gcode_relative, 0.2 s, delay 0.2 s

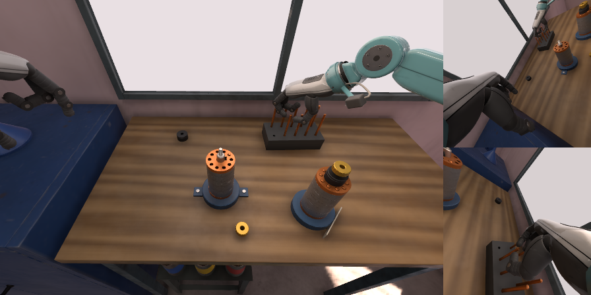R 607 -173 946, 5 6 -100, 58 81 8, 8, tips 18 30 106, 18 63 108, 6 43 74. L 419 288 1078, 0 0 -100, -87 50 0, 48, tips 15 -3 124, 15 -90 125, 6 -44 74. Base. Head 1 46. Camera 189 1 1267, 69 1 -72, 2 -100 0

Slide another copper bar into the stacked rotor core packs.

T1 G91 G1 X0.0 Y0.0 Z0.0 A0.0 B0.0 C0.0 S0.4
T1 M100 (thumb) 0.0 2.4 0.0
T1 M100 (index) 0.5 -2.4 0.0
T2 G91 G1 X0.0 Y0.0 Z0.0 A0.0 B0.0 C0.0 S48.7
